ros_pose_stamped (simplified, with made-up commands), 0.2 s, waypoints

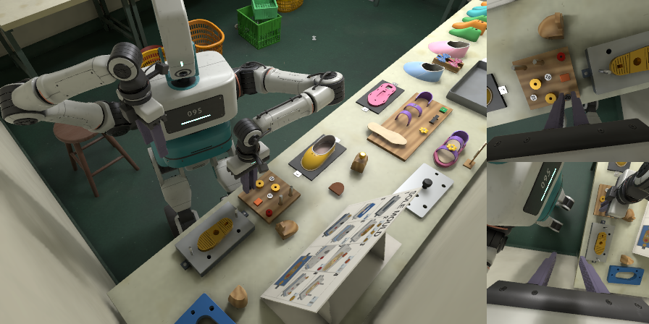R 300 -150 309, 0 0 -100, 94 35 0, 57. L 368 89 57, 0 0 -100, 23 -97 0, 17. Base. Camera 943 -150 954, -59 23 -77, 40 92 -4
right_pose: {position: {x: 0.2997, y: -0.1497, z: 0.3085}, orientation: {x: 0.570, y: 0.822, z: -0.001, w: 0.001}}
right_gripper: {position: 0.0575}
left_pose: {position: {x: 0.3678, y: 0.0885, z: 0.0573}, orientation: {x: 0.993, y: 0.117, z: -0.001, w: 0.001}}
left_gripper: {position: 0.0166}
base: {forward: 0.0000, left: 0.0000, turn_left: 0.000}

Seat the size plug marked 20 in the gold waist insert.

right_pose: {position: {x: 0.3002, y: -0.1496, z: 0.3081}, orientation: {x: 0.566, y: 0.824, z: -0.001, w: 0.000}}
left_pose: {position: {x: 0.3785, y: 0.0715, z: 0.0961}, orientation: {x: 0.993, y: 0.116, z: 0.001, w: 0.001}}
left_gripper: {position: 0.0003}
base: {forward: -0.0005, left: -0.0002, turn_left: 0.000}
